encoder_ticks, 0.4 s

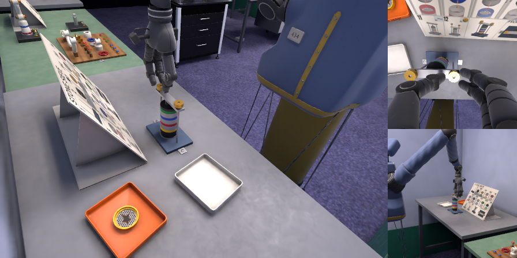R joints 140 22 -137 116 -49 31 -92, 681 -115 1004, -1 0 -100, -3 -100 0, 30, tips 0 -27 176, 15 25 178, -15 25 178. Torso joints 578. Base. Camera 968 431 1347, -47 -60 -65, -82 56 8
3639,2295,489,3369,1490,2401,1002,30,0,-27,176,15,25,178,-15,25,178,578,0,0,2048

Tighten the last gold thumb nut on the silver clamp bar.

3669,2268,436,3376,1557,2409,496,30,0,-27,176,15,25,177,-15,25,178,577,0,0,2048
